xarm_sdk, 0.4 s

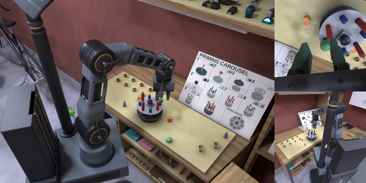R 411 131 172, 1 0 -100, -96 29 -1, 37. Base. Camera 79 -675 922, 19 74 -64, 97 -26 -2
arm.set_servo_cartesian([411.2, 130.9, 171.7, -179.6, 0.2, -106.8])
arm.set_gripper_position(335)
base.move(0.0, 0.0, 0.0)

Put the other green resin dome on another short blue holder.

arm.set_servo_cartesian([402.7, 32.3, 145.5, -180.4, 0.0, -106.8])
arm.set_gripper_position(429)
